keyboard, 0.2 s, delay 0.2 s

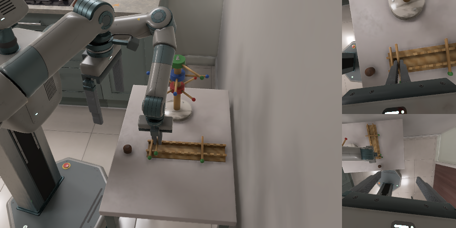R -170 600 673, 0 100 0, -30 0 -95, 128. L -56 1029 912, 2 97 24, 100 0 -8, 8. Base. Camera 1082, 0 69 72, 100 0 0

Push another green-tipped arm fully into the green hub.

L> a5 r35 w21 e7 x8
